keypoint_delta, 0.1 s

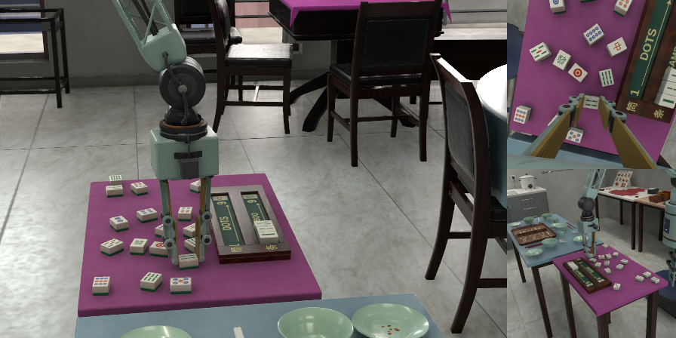R -132 699 1480, 0 100 0, 97 0 26, 38. Base. Camera 736, 0 34 94, 100 0 0

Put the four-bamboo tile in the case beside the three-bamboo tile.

R500500500510500503490500497 B500500500
